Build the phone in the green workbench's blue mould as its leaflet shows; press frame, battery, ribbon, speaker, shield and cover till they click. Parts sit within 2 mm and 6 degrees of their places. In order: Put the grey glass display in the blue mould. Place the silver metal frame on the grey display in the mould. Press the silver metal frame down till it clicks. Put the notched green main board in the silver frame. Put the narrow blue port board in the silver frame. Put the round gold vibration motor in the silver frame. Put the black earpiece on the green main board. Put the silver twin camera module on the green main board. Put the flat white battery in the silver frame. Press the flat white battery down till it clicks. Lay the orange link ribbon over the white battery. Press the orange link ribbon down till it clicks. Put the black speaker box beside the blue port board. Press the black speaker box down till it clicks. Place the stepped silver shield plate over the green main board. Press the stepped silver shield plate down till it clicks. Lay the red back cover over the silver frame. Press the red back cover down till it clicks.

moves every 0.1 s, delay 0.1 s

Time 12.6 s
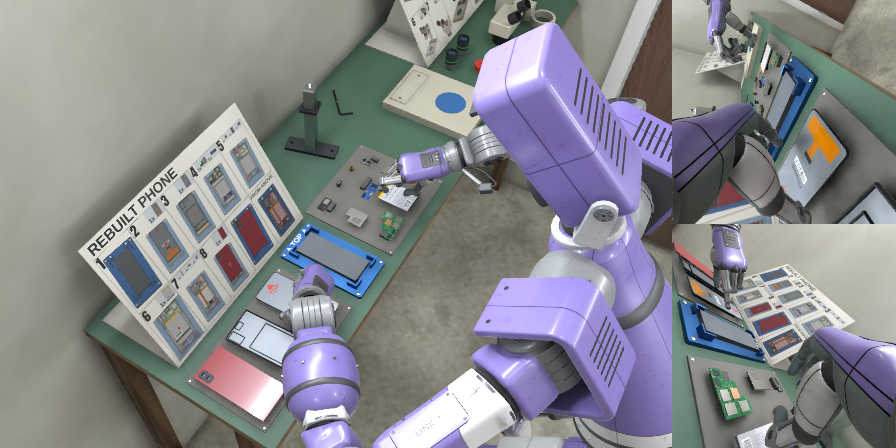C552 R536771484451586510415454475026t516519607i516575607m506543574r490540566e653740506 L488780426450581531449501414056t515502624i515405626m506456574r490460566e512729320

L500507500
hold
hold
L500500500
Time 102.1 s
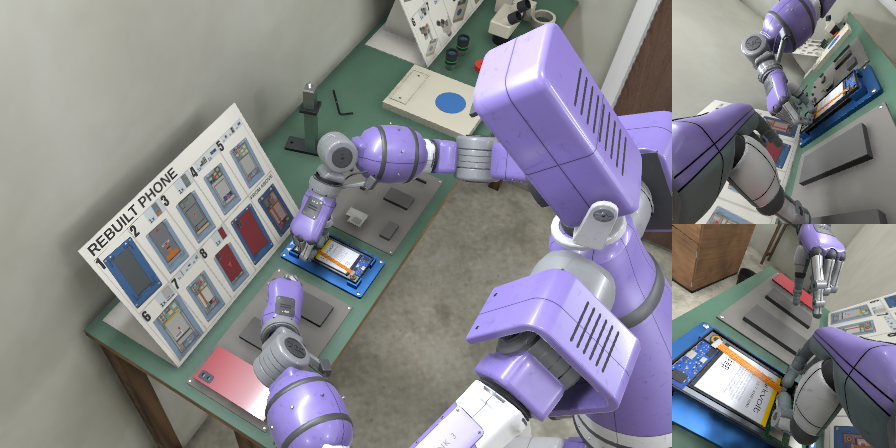C552 R495782455499600498447498415003t517533607i519557608m507545564r490542558e578746487 L480772418474584547482544412055t515501625i515406626m506456574r490460566e520731310

Ri499505500m500499504r500499503
Rt501500500m500499507r500499505
Rt500501500m500499507r500498506
Ri500501500m500500506r500499505
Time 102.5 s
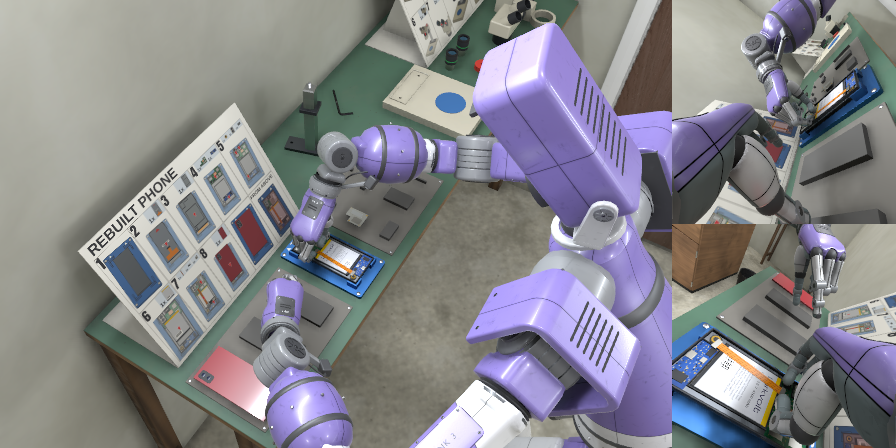C552 R495782455499600498447498415006t518532607i518562608m507543570r490541562e578746487 L480772418474584547482544412055t515501625i515406626m506456574r490460566e520731310

R499496500m500500502
R498492501m500500502r500500502
R495492504
R491493506m500500502
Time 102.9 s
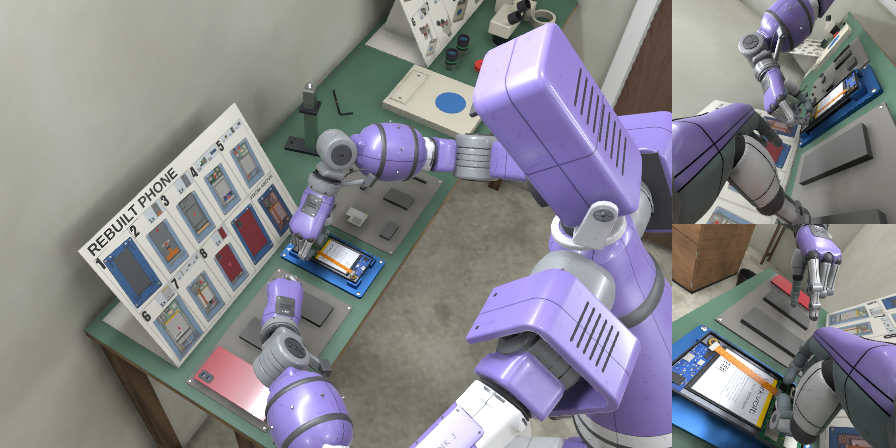C552 R494780455499600498447498415006t517532607i518562608m507543573r490540566e576745487 L480772418474584547482544412055t515501625i515406626m506456574r490460566e520731310

hold
R498499501
R500500500
hold
R500498499t500498500i499502500
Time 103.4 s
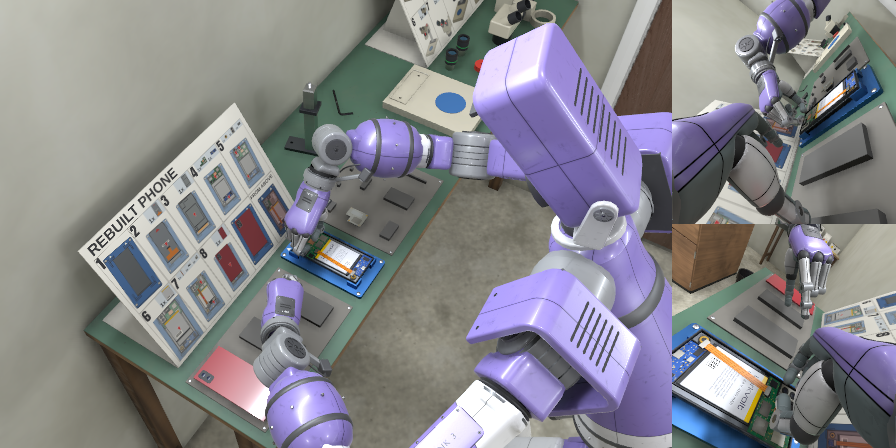C552 R492779457499600498447498415006t517532607i518562608m507543574r490540566e575743486 L480772418474584547482544412055t515501625i515406626m506456574r490460566e520731310

R503491498500501500500
R507484495500502500500i500501500e505496508
R515485490500503500500
R522491485500504499500
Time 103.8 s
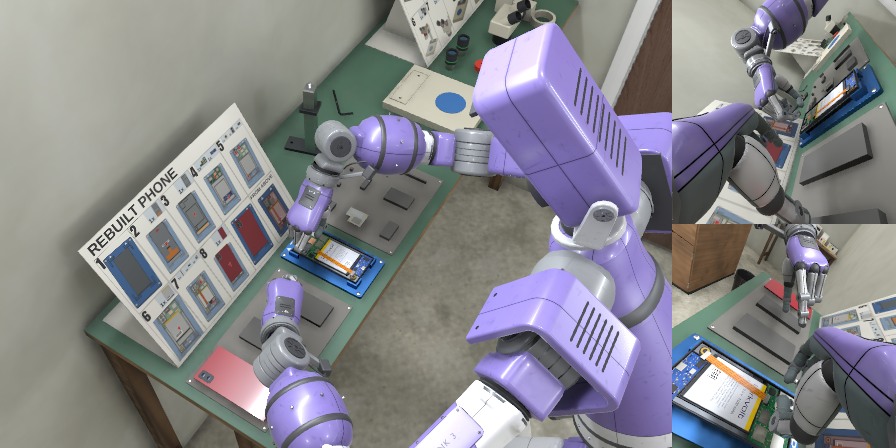C552 R496774454498600498444498417008t517530607i518563608m507543575r490540566e578743489 L480772418474584547482544412055t515501625i515406626m506456574r490460566e520731310

R522499485500505499500
R517502488500504500500
R510502494500502500500
hold
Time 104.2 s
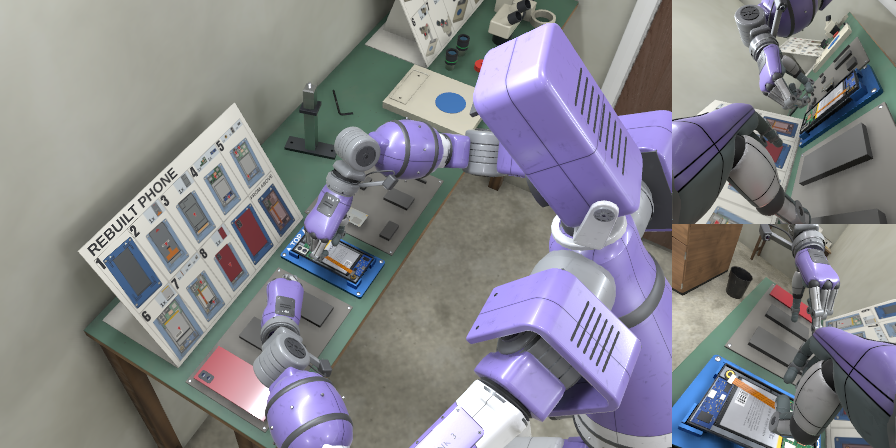C552 R503774449498600499440498420008t517530607i518563608m507543575r490540566e583747491 L480772418475584547482544412055t515501625i515406626m506456574r490460566e520731310

hold
hold
R502509498500500499500
R505518496500499499500
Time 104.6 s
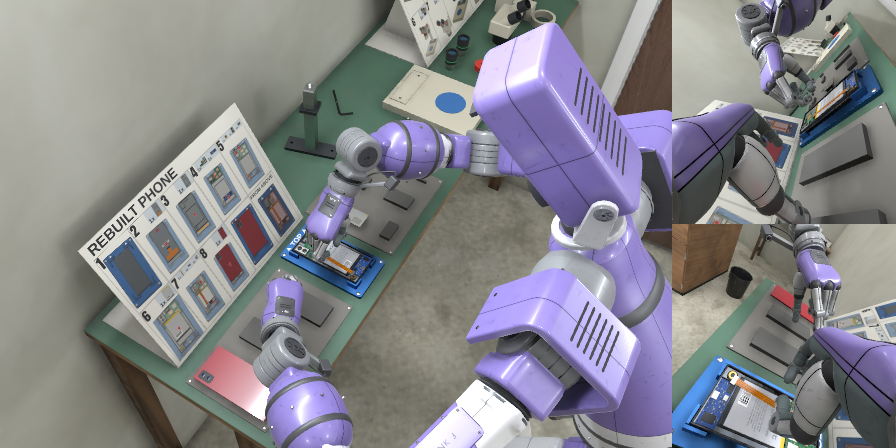C552 R503775449499600499440499420008t517530607i518563608m507543575r490540566e584747491 L480772418474584547482544412055t515501625i515406626m506456574r490460566e520731310

R504521497
R502518499
R500511500
hold
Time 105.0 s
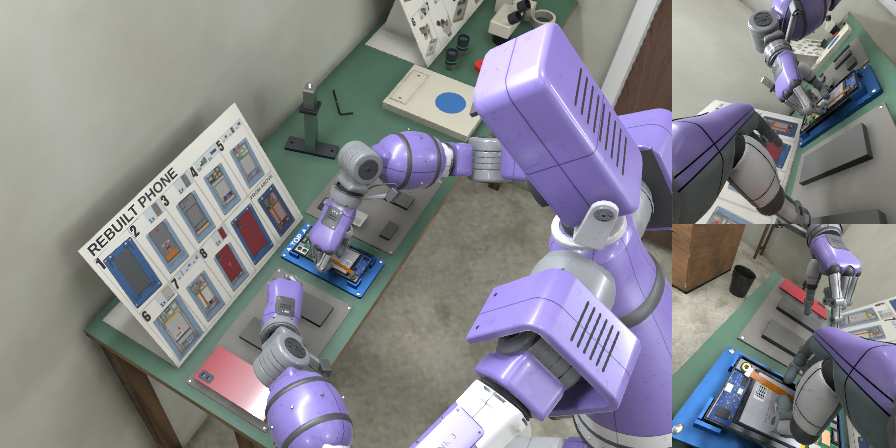C552 R505782448500600499441499420008t517530607i518563608m507543575r490540566e585750490 L480772418474584547482544412055t515501625i515406626m506456574r490460566e520731310

R500500500
hold
Rt500503500i500497500
Rt500505500i500495500
hold
Ri500495500
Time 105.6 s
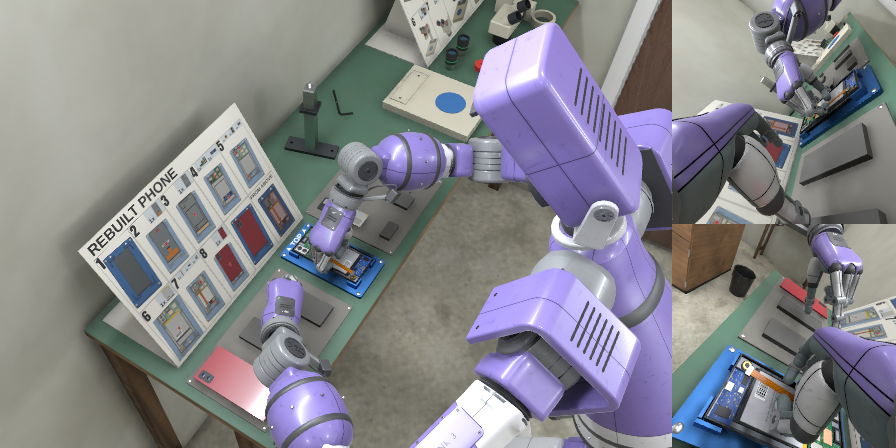C552 R504782448500600499441499420004t517533607i518560608m507543574r490540566e585750490 L480772418474584547482544412055t515501625i515406626m506456574r490460566e520731310

Rt500502500i500495500
Ri500495500
Rt500502500i501495500
Rt500503500i500496500
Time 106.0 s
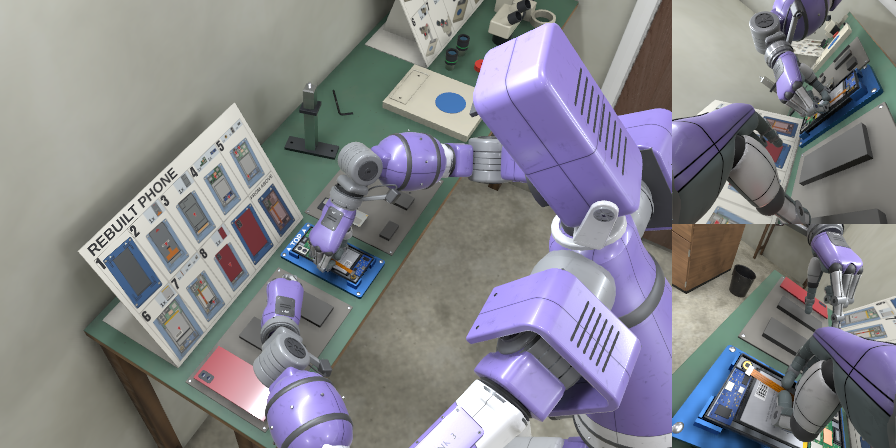C552 R505782448500600499441499420000t517536607i519555608m507543574r490540566e585750490 L480772418474584547482544412055t515501625i515406626m506456574r490460566e520731310

Rt501500498i501498498m500500499
Rt501502498i501497497m500500497r500500497
hold
Rt500504498i500496498m500500497r500500497
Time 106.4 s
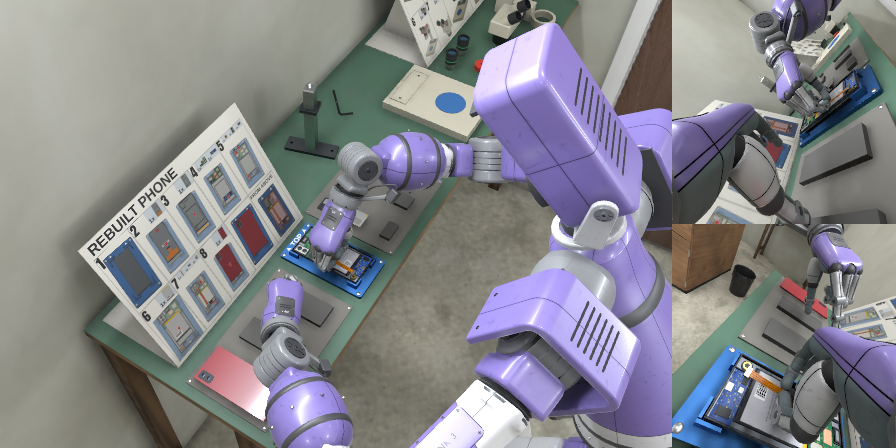C552 R505782448500600499441499420000t518536606i519553607m507543573r490540564e585750490 L480772418474584547482544412055t515501625i515406626m506456574r490460566e520731310

Rm500500497r500500497
Ri500498500m500500497r500500497
Rt500501500m500500497
Rr500501499
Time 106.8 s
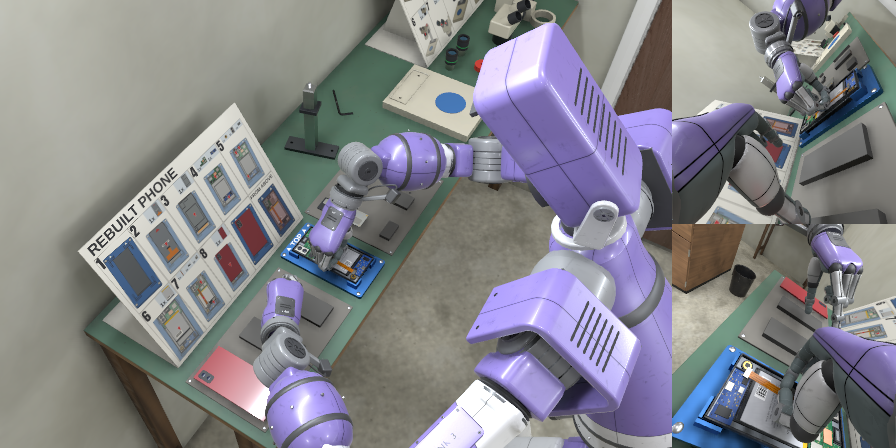C552 R505782448500600499441499420000t518538605i519551606m507543569r490540561e585750490 L480772418474584547482544412055t515501625i515406626m506456574r490460566e520731310

Rt500499500i500502500m499500500r500500501
Rt500495501i499508501m500499503r500500504
Rt500493502i498512501m500500505r500499506
Ri498511501m500500505
Rt500496500m500501503
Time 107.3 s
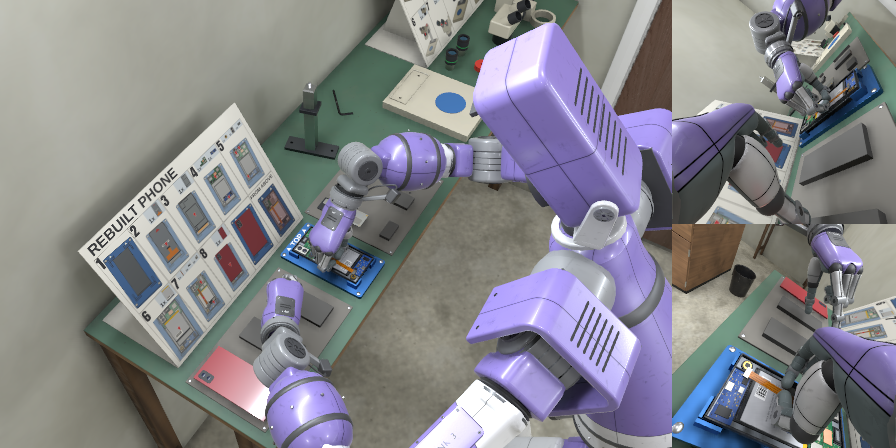C552 R505782448500600499441499420004t518533607i518559608m507543572r490540565e585750490 L480772418474584547482544412055t515501625i515406626m506456574r490460566e520731310

Rm500500502
hold
R500499500
R500491500
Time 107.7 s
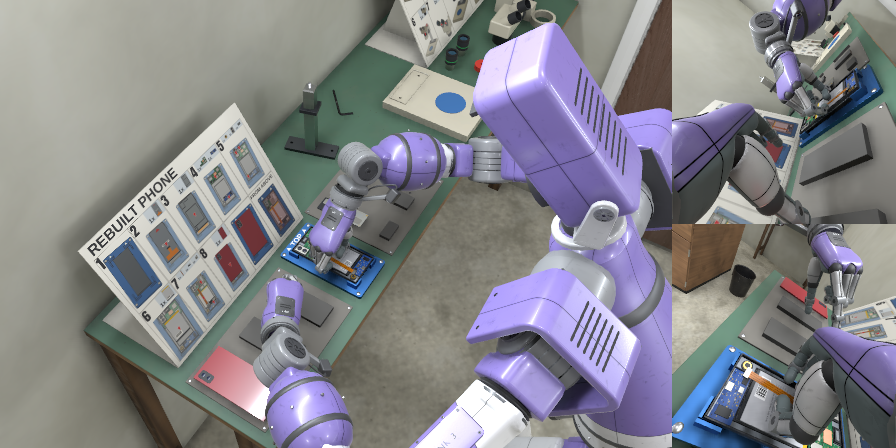C552 R505782448500600499441499420008t518530606i518564608m507543574r490540566e585750490 L480772418474584547482544412055t515501625i515406626m506456574r490460566e520731310

R499482500
R497480502501500500500
R495482503
R496489502
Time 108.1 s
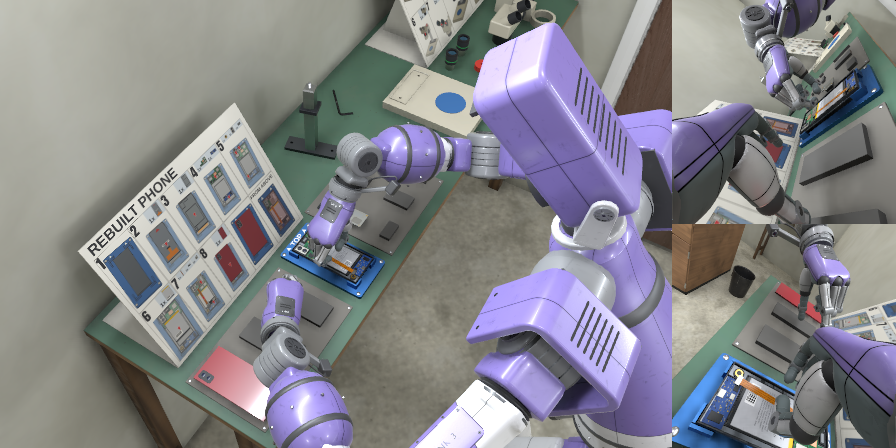C552 R503775449500600500441499420008t518530606i518564608m507543574r490540566e583747491 L480772418474584547482544412055t515501625i515406626m506456574r490460566e520731310

hold
hold
R501500501500499500500
R501500502500498500500
hold
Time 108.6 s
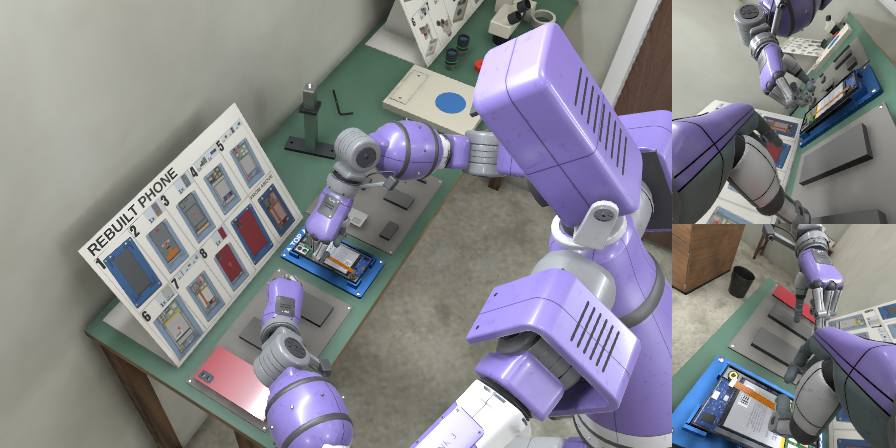C552 R503774449500600500441500419008t518530606i518564608m507543574r490540566e583746491 L480772418474584547482544412055t515501625i515406626m506456574r490460566e520731310

hold
hold
R503509498
R506518497
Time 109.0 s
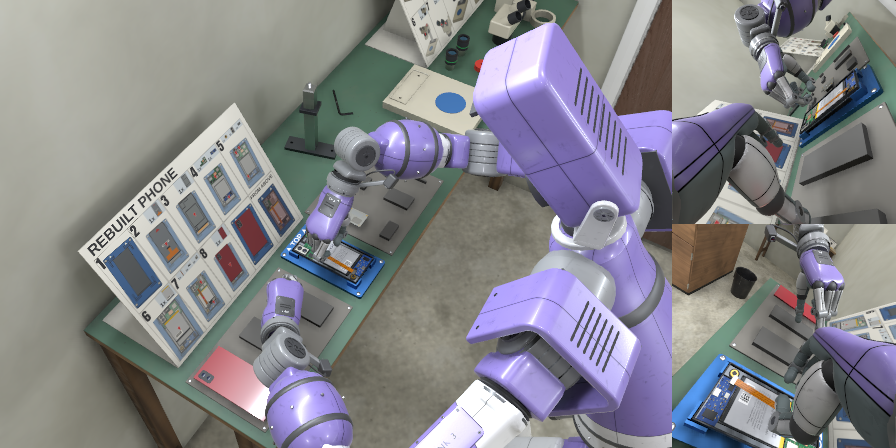C552 R503774449499600500442499419008t518530606i518564608m507543574r490540566e583746491 L480772418474584547482544412055t515501625i515406626m506456574r490460566e520731310

R505521498
R502518499
R501511499
R500503500
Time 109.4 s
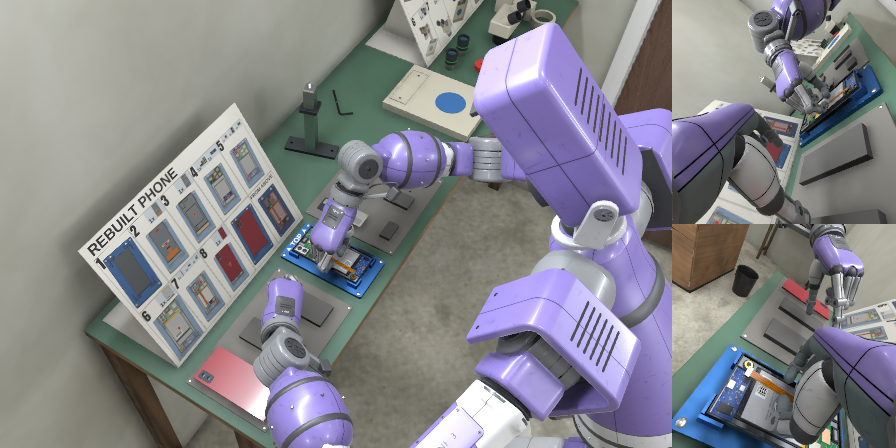C552 R505782448500600500442500419008t518530606i518564608m507543574r490540566e585750490 L480772418475584547482544412055t515501625i515406626m506456574r490460566e520731310

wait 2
Rt500505500i501495500
hold
Ri501495500
Ri500495500
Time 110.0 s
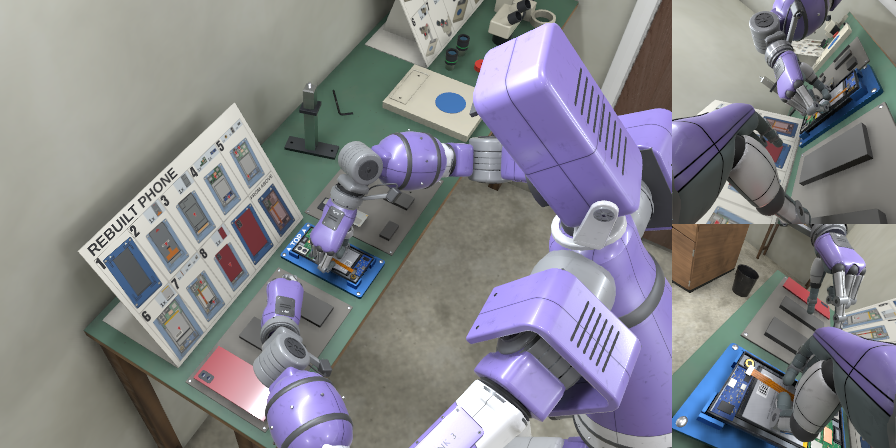C552 R505782449500600500442500419002t518534606i518560608m507543574r490540566e586750490 L480772418474584547482544412055t515501625i515406626m506456574r490460566e520731310

Rt500501500i500495500
Rt500501500i500495500
Rt500502500i501495499
Rt500503500
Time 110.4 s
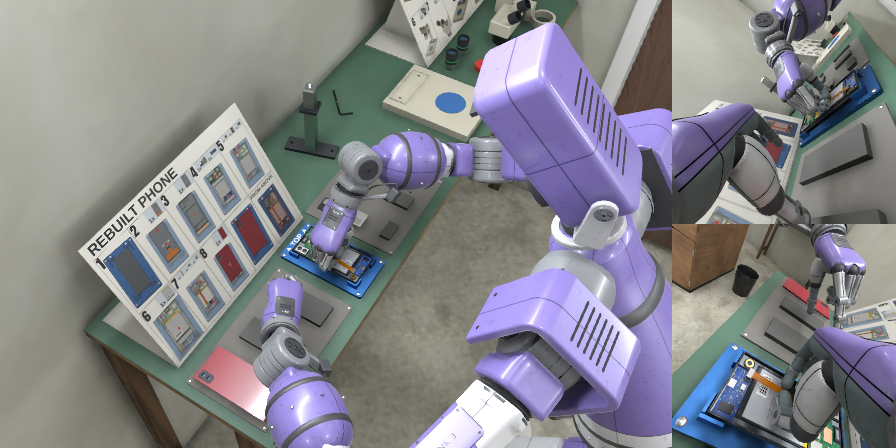C552 R505782449500600500442500419000t518536606i519554608m507543574r490540566e586750490 L480772418474584547482544412055t515501625i515406626m506456574r490460566e520731310

Rt500499500i500499500
Rt500501498i500498498m500500499r500501499
Rt500502498i500497498m500500497r500500497
Rt501503498i501496498
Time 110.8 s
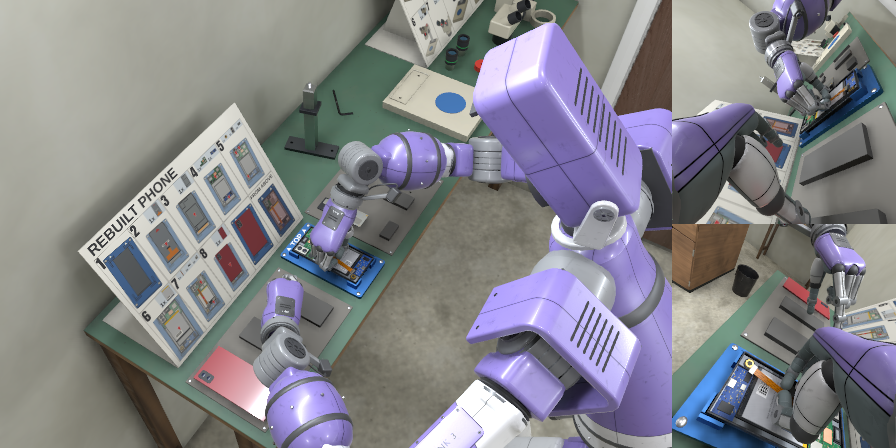C552 R505782448500600500442500419000t518536606i519553608m507543573r490540565e586750490 L480772418474584547482544412055t515501625i515406626m506456574r490460566e520731310

Rm500500497r500500497
Rt500503499m500500497r500500497
Rm500500497r500500497
Rm500500497r500501498
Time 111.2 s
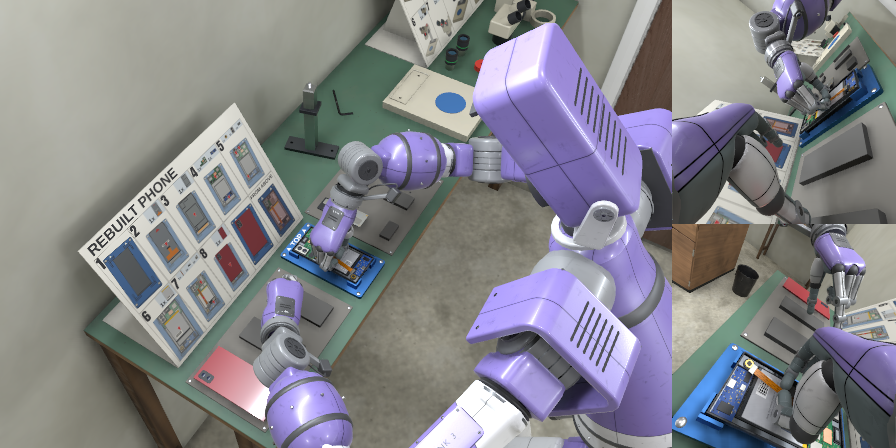C552 R505782448500600500442500419000t518536606i519553608m507543569r490540561e586750490 L480772418474584547482544412055t515501625i515406626m506456574r490460566e520731310

hold
R500499500
R500497500m500501499r500501499
R500493500
R500491500
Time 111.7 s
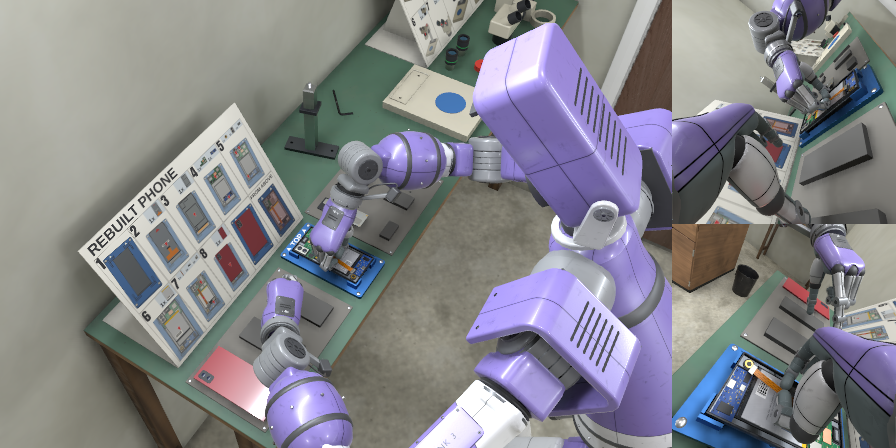C552 R505782448500600500442500419000t518536606i519553608m507544567r490542560e585750490 L480772418474584547482544412055t515501625i515406626m506456574r490460566e520731310

R500491500499498500500
R499494501498494501500
R499500501499494501500
R499507501500497501500
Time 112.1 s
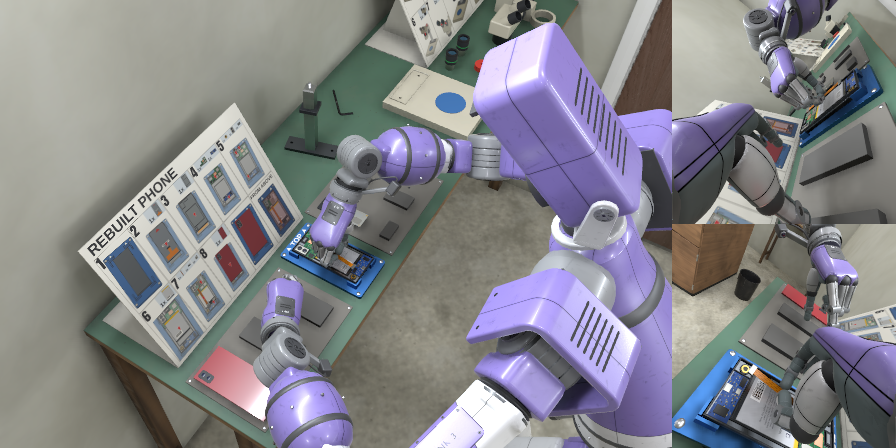C552 R505778449499600498446498416000t518536606i519553608m507544567r490542559e584749491 L480772418474584547482544412055t515501625i515406626m506456574r490460566e520731310

R500509500
hold
hold
hold
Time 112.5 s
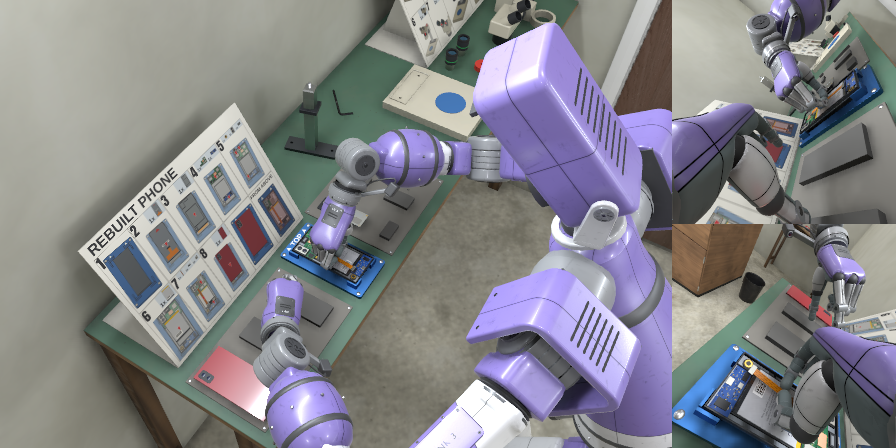C552 R505781449498600498448497415000t518536606i519553608m507544567r490542559e585750490 L480772418474584547482544412055t515501625i515406626m506456574r490460566e520731310

R501503500500497500500
R501504500500494500500
R501503500
hold
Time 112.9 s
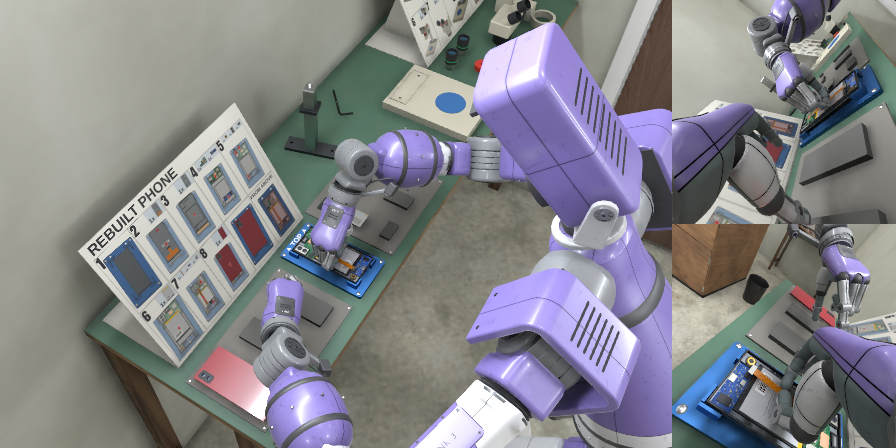C552 R505782449498600498452497412000t518536606i519553608m507544567r490542559e584750490 L480772418474584547482544412055t515501625i515406626m506456574r490460566e520731310

hold
hold
Ri500497498
Rt500500499i500501499m500499503r500499503
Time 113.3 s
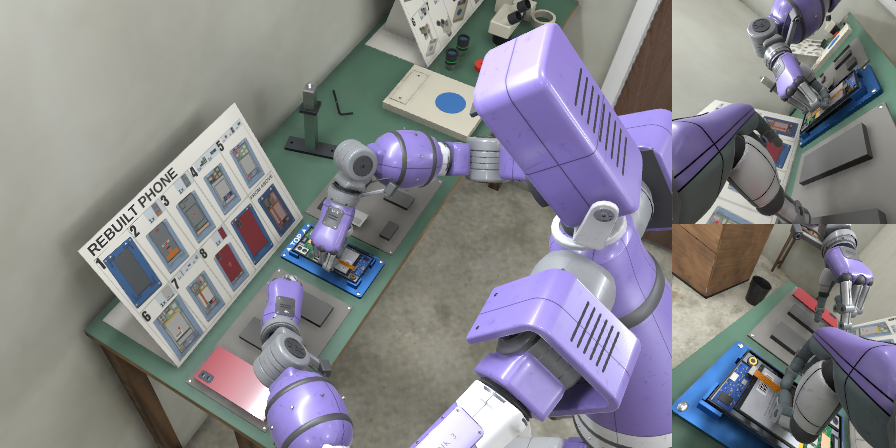C552 R505782448498600498452498412000t518536606i519553608m507544567r490542559e584750490 L480772418474584547482544412055t515501625i515406626m506456574r490460566e520731310

Rt500498500i499505499m499499506r500499505
Ri499507500m499500504r500499506
Rt500497501m500501504
Rm500500502
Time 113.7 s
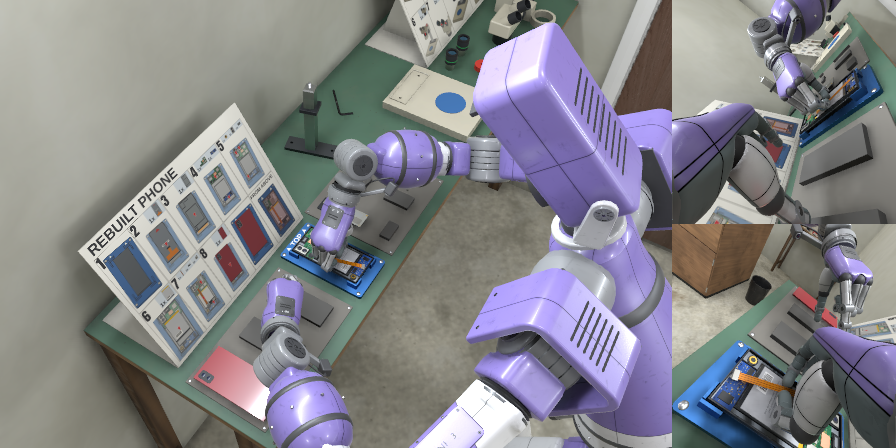C552 R505782449498600498452498412001t518535606i518558608m506543571r490541565e584750490 L480772418474584547482544412055t515501625i515406626m506456574r490460566e520731310

R499498500t500499500m500500502
R499494500
R496491501m500500501
R492492504
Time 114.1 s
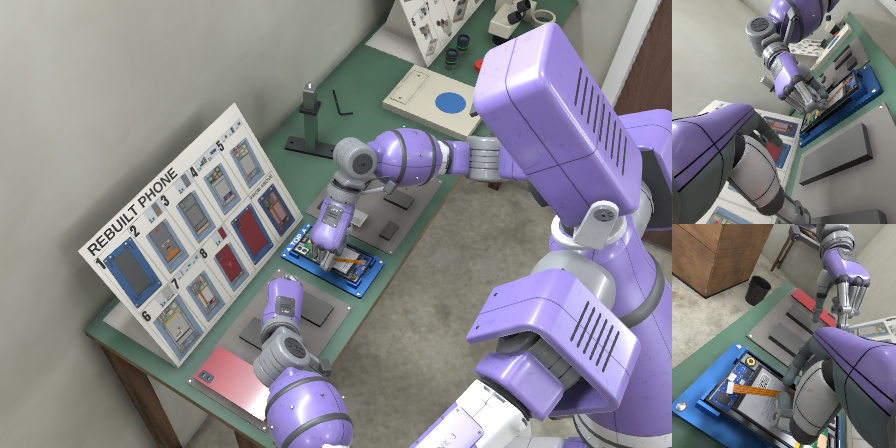C552 R504780449498600498452498412004t518534606i518560608m506544574r490541566e583749490 L480772418474584547482544412055t515501625i515406626m506456574r490460566e520731310

R492495504
R496497502
hold
hold
